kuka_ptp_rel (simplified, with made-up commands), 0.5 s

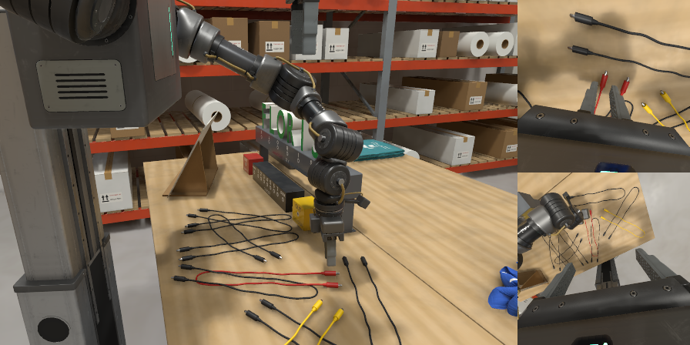R joints 152 7 -126 123 -34 39 -154, 380 -77 534, 0 0 -100, 0 -100 0, 110. L joints 65 2 -106 71 -63 -22 153, 480 38 52, 7 -1 -100, -8 -100 0, 23. Torso joints 919. Base. Camera 270 -728 530, 5 95 -32, 100 -5 -1

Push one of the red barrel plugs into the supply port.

L: PTP_REL {A1 -2.44, A2 -1.07, A3 -1.16, A4 -4.85, A5 3.32, A6 0.29, A7 -4.14}
